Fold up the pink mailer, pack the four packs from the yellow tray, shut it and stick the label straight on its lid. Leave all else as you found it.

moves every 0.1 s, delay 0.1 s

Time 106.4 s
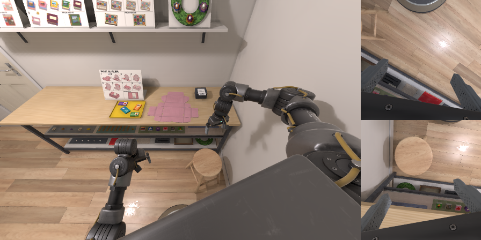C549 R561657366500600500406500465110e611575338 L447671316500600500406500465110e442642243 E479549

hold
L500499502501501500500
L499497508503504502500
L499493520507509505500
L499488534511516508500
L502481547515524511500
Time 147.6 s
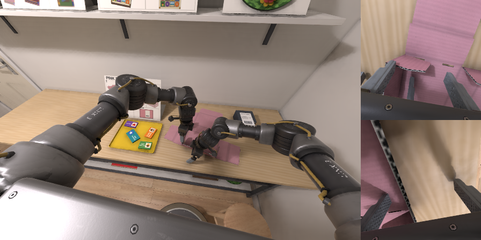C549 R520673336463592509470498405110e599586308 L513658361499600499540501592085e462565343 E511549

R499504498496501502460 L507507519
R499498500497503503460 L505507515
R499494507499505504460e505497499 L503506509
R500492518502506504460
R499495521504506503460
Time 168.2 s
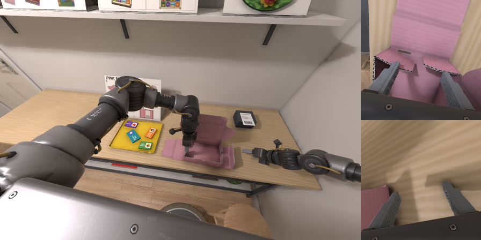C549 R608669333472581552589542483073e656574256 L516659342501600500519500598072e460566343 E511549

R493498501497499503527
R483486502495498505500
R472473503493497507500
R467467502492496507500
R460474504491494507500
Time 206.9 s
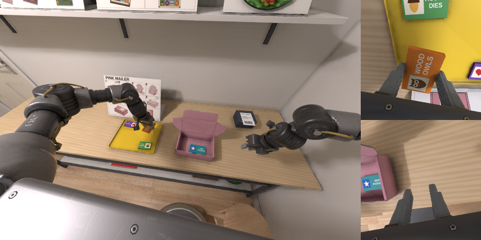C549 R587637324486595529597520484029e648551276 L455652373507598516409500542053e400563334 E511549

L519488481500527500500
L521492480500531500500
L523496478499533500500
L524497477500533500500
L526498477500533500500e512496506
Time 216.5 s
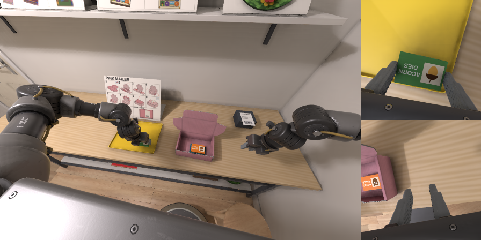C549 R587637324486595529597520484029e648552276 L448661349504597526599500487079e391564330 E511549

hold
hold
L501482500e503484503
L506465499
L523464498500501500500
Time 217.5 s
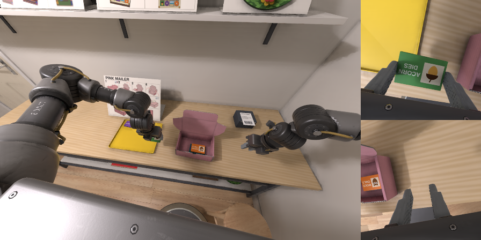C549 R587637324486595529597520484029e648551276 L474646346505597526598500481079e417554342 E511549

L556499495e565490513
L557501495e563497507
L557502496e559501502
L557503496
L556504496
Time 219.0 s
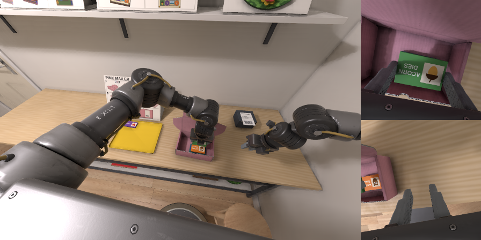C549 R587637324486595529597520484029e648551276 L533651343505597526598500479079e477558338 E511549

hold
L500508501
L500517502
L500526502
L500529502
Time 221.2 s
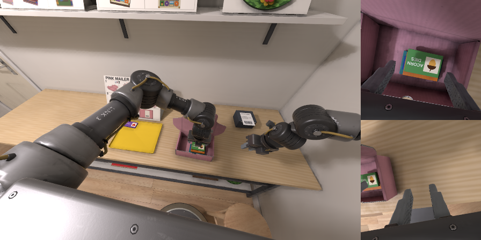C549 R587637324486594529597520484029e648551276 L528650342506596526598500479094e470555341 E511549

L444490519
L444494521e444489510
L444495521
L445495521
L446495520
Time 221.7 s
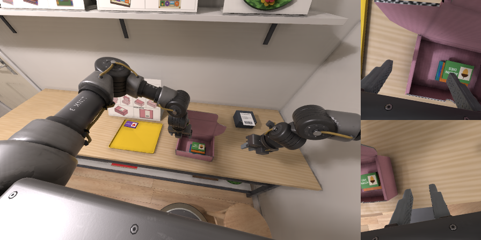C549 R587637324486595529597520484029e648552276 L500646352506596526598500479095e441551345 E511549

L445495520
L444495521
L445495522e447492488
L446498522
L446501523
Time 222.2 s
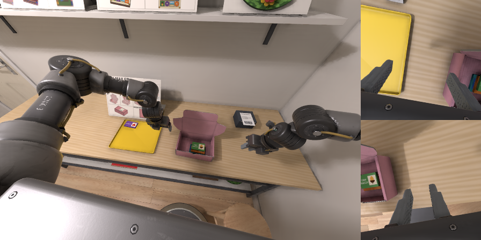C549 R587637324486595529597520484029e648551276 L472643363506597526598500479095e412547340 E511549

L448505525
L448509527500501500500
L449511528
L449512528e474505486
L450512528e479504487
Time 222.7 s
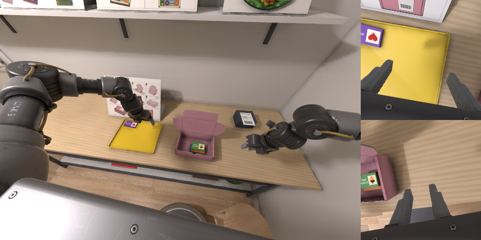C549 R587637324486595529597520484029e648551276 L446646377506597525598500478095e394550332 E511549

L450512528e485505491
L451511527500501500500
L453510526
L462509522
L471507516
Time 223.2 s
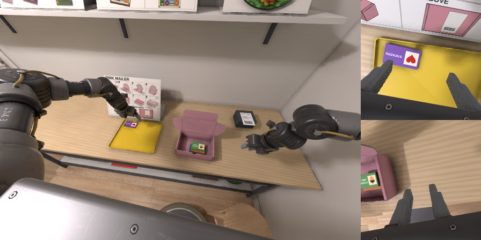C549 R587637324486595529597520484029e648551276 L421652391506597525597500477095e389554329 E511549

L485503508501500500500
hold
L499500500
hold
hold
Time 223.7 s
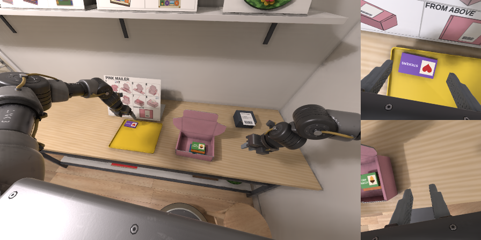C549 R587637324486595529597520484029e648551276 L415654394506597525597500477095e388555329 E511549

L500510499500500500504
L500521497
L500531496
L499534496
L499530498
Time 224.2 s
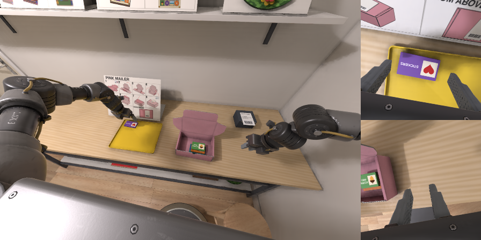C549 R587637324486595529597520484029e648551276 L415663393506597525597500477099e390562329 E511549

L500523499
L501515500
L500509499
L500504500
hold
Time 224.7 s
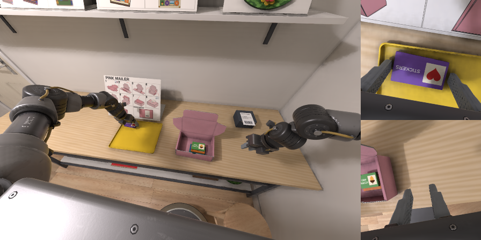C549 R587637324486595529597520484029e648551276 L415672393506597525597500477099e392567330 E511549

hold
L500500500500500500460
L500500500500500500460
L500500500500500500460
L500500500500500500460
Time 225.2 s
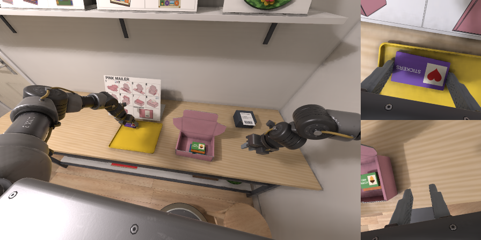C549 R587637324486595529597520484029e648551276 L415672393506597525597500477088e392567330 E511549

L500498500500500500490
L500489499500500500490
L500478500500500500490
L500471500
L500470500e493478497
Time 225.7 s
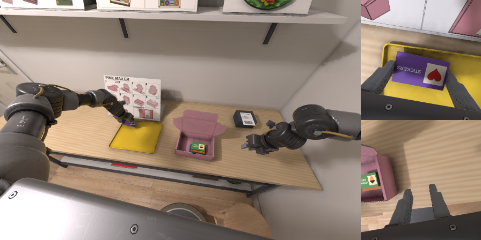C549 R587637324486595529597520484029e648551276 L415665393506596526597500477087e390562329 E511549

L500480499
L500492500
hold
hold
hold
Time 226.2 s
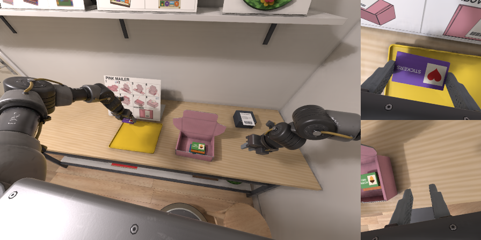C549 R587637324486595529597520484029e648552276 L415661393506597525597500477087e389559329 E511549

L502482499
L506465497
L519463488
L534475478
L544486473
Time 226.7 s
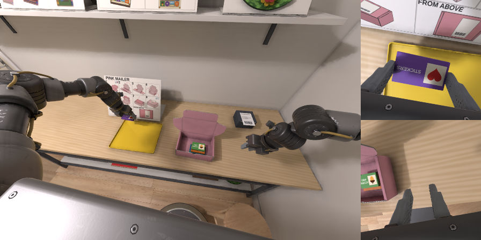C549 R587637324486595529597520484029e648552276 L422648388506596526597500477087e386551327 E511549

L548492473500499500500e511493507
L549496471e517495512
L548496471
L548496470
L548497470
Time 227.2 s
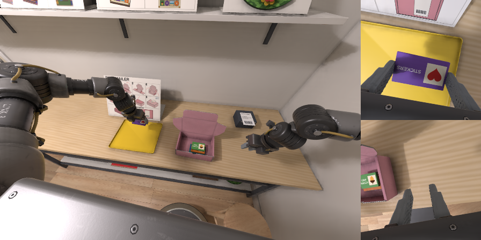C549 R587637324486595529597520484029e648551276 L446645373506596526598500478087e394549332 E511549

L548496471499499500500
L549496472e538497518
L550497473e543498518
L551499475e549499518
L552501478e553501516
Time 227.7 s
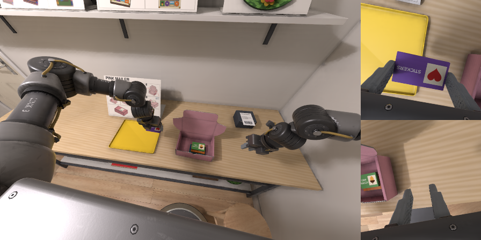C549 R587637324486595529597520484029e648551276 L471643359505597525598500479087e414548341 E511549

L553502481e555502513
L553505483e556507510
L554505485e557506506
L554505485e558505503
L554504484
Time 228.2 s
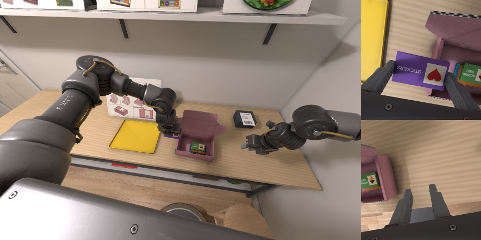C549 R587637324486595529597519484029e648551276 L499646350505597525598500479087e443551345 E511549

L554504484
L553505485
L552506487
L549508490
L539509495
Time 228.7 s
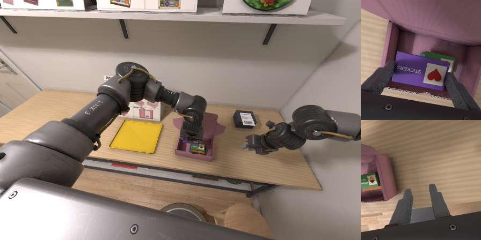C549 R587637324486595529597520484029e648552276 L526649343505597525598500479087e470556340 E511549

L527509500
L513506501
L504502501
hold
hold
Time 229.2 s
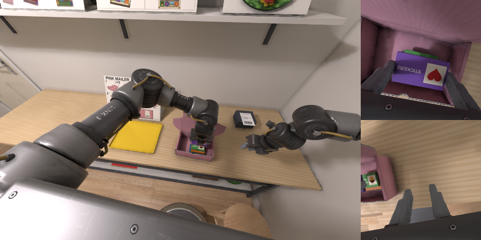C549 R587637324486595529597520484029e648552276 L533652343505597525598500479087e477558338 E511549

hold
L500513501
L500525502
L499530502
L500525501e503515497
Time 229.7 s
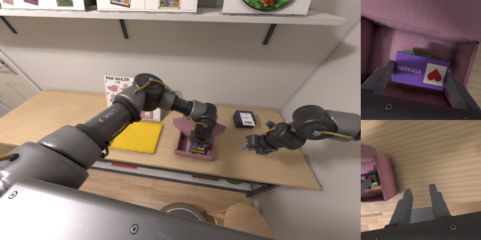C549 R587637324486595529597520484029e648552276 L533660344505597525598500479087e477564337 E511549

L500518500
L500510500500500499514
L500504500500500500509
hold
hold
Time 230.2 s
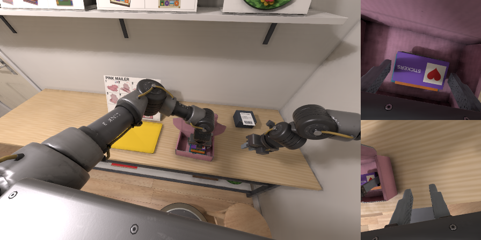C549 R587637324486595529597520484029e648551276 L533665344505597525598500479096e478567336 E511549

hold
hold
R495496504499493498515 L499485499
R490492508498486495500 L498470497500500500460
R485489513498480492500 L490459494500501500460
R482487515498477490500 L480457491500504501462
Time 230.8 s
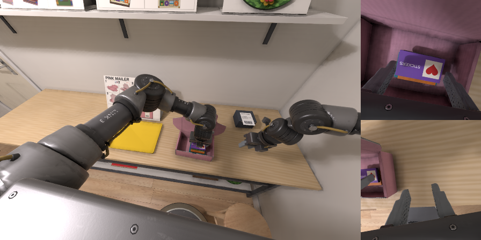C549 R584634327487596525599514500044e643548282 L531655343505597525598500478068e475560338 E511549

R481486516498475490500 L472460492498514504500
R481485516498474491500e471480528 L466468494497525508500e476453506
R481486516497473491500 L462471496496532510500e474454505
R481485517497473491500 L459471497495534510500e467459504
R481486517496473492500 L460471502494535509500
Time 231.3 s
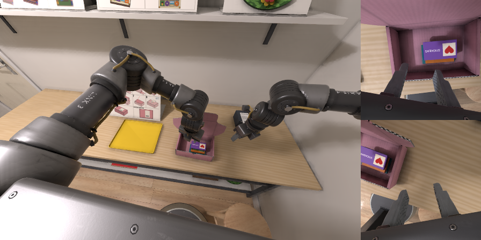C549 R574627336493598516589499545044e628539296 L515637340503598519580509440044e462539342 E511549

R480486517496473493500 L461472510494534508500
R481487517496473493500 L468474520494534507500
R483489518496473494500e464479517 L475477528494535507500
R486492519495473494500e461478516 L482479534494535506500
R489496521495473495500e461484515 L485482537494534506500
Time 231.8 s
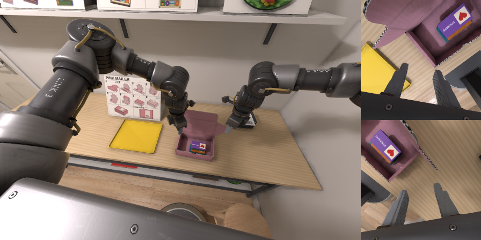C549 R566621345500600506558495581044e611530306 L500624351499600509530509405044e447527342 E511549

R492501521495474495500 L492489539494533505500e503494498
R495504521495476496500 L499496538495531504500
R498506519496481497500 L506503531496525503500
R499506514497486498500 L509506522497518502500
R500503507499492499500 L507505511498510501500
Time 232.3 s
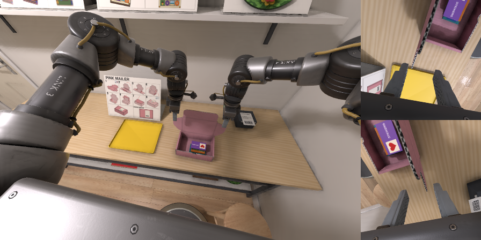C549 R563623354505600499523500597044e596529311 L500623367495600501482500402044e453527341 E511549

hold
hold
hold
hold
R500513499500501500500 L501513501500501500500
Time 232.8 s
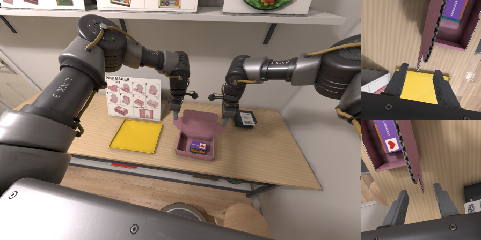C549 R563623355505600499521500598044e595529312 L500623368495600501479500402044e455527341 E511549

R500525498500502500489 L501524501500501500489
R500527498 L500527500500501500500
R500519500500500500460 L500520501500500500460
R499510499500500500467 L500511500500500500464
hold
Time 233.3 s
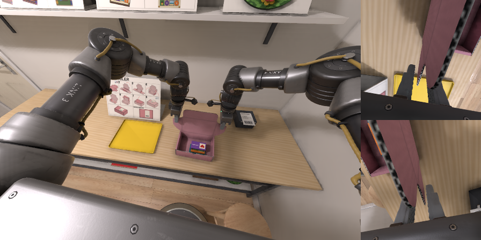C549 R563633354505600499523500597005e595536313 L501633369495600500478499402007e456534342 E511549

hold
R500500499500501500500 L500499498501499500500
R499500497502508500500 L499500496502491499500
R498500493504517500500 L499500493503482499500
R497500490504526500500 L499500489503474498500
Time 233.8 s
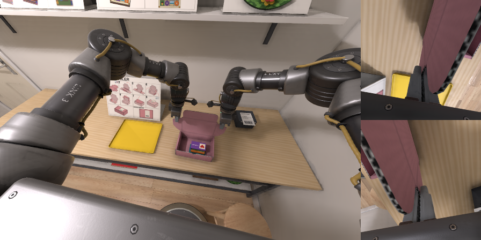C549 R562633353506600500534498594002e596536313 L500633367495600503490503401002e454534342 E511549

R495500489504532501500 L500500488503469498500
R494501489504536502500 L501500487503465497500
R492502489505538502500 L502501487503462496500
R491502490505539503500e505505499 L504502487503461495500
R490502490505539503500e502497499 L505502487503461495500
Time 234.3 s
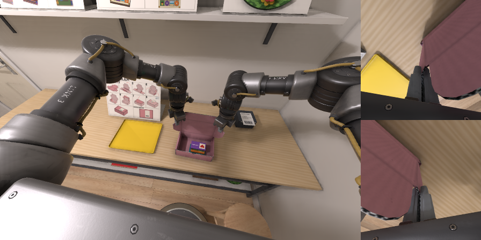C549 R559634347505600505583493556002e600540312 L501634361498600507550507414002e449538344 E511549

R489502491506539504500e502498499 L506501488503461494500
R489502492506539504500 L507502488503461493500
R489503494507537505500 L507502489504463493500
R489504494508534505500 L508503490505466492500
R490505494510529505500 L507504490507471492500e497507501
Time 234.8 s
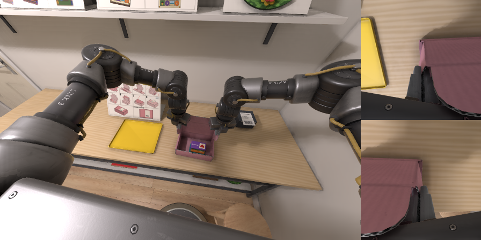C549 R554635344504599514600497492002e601542312 L504635355503599515593503463002e447544344 E511549

R491506492512523504500 L505505490509477492500e502503500
R493508490516514501500e490499503 L502508488513486492500e506499500
R495511487518506498500e482497506 L499510486517493494500e513500499
R497513486520501496500e475504508 L497512485519499495500e521505499
R497515486520500495500e463509510 L497514486520501496500e534508497
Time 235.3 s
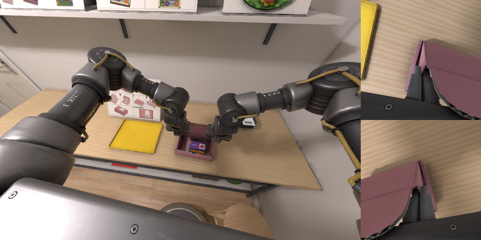C549 R551639339509591540596504471002e596544314 L505640349510591540599496485002e452545344 E511549

R498514489518499495500e451505511 L498513489518501497500e543505494
R498511492514499496520e449502509 L498510491514501497500e546500491
R499507495508500498500e465502505 L499506495508501498500
R499503498503500499500
L500501500501500500500
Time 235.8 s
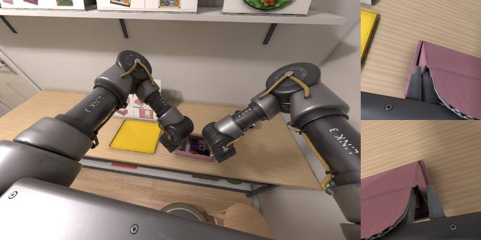C549 R550644335513580559596505472022e577546318 L504644346514580558598495483002e467546341 E511549

R501500501
hold
R500497499
R498488491e485483499
R498478482500500502500 L500500500
